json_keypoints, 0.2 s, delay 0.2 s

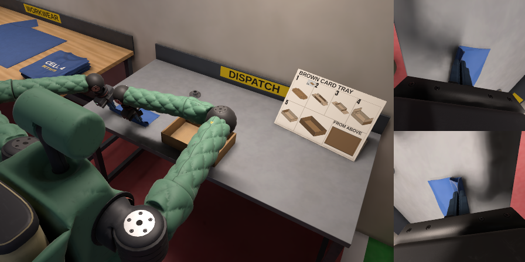R 675 334 45, 39 -1 -92, -92 0 -39, 2. L 676 517 45, 39 1 -92, 92 1 39, 2. Base. Camera -215 -585 1054, 64 41 -65, 55 -83 2
{"right": {"points": [629.0, 335.1, 155.8, 685.5, 334.1, 49.4, 665.0, 334.1, 40.8]}, "left": {"points": [629.3, 516.5, 155.4, 685.8, 517.5, 48.9, 665.3, 517.3, 40.4]}, "base": [0.0, 0.0, 0.000]}

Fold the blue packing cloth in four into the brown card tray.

{"right": {"points": [613.0, 334.3, 136.3, 681.4, 334.1, 35.6, 644.9, 334.1, 18.8]}, "left": {"points": [612.7, 517.0, 136.4, 681.1, 518.0, 35.8, 644.7, 517.6, 19.0]}, "base": [0.1, -0.1, 0.000]}
